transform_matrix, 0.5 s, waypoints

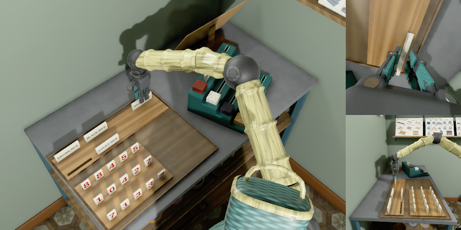R 943 -138 72, 1 0 -100, 98 20 1, 22. Base. Camera -47 293 1337, 52 -31 -80, -52 -85 0
matrix: -0.203 0.979 0.011 0.943 0.979 0.203 0.000 -0.138 -0.002 0.011 -1.000 0.072; gripper: 0.022
base: 0.000 0.000 0.000

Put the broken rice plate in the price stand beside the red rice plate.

matrix: -0.203 0.979 0.012 0.944 0.979 0.203 0.001 -0.137 -0.002 0.012 -1.000 0.047
